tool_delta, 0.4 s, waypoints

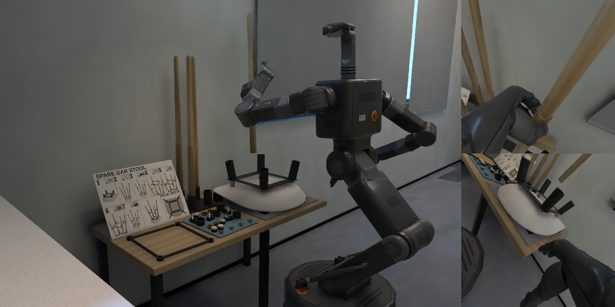R 613 637 2088, -16 99 5, -94 -17 29, 96, tips 15 -12 123, 21 106 124, 4 106 125, -13 107 122, -28 104 102. L 113 146 2197, 17 66 73, 98 -5 -19, 28, tips 16 -24 124, 21 -68 126, 4 -67 125, -13 -61 121, -28 -62 109. Base. Camera 1266, 0 21 98, 100 0 0

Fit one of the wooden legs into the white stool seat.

R500500500500500500500t500500500i500500500r500500500 L592530637484493512485t503458481i499527489m501513495r501504499l500500500 B500500500
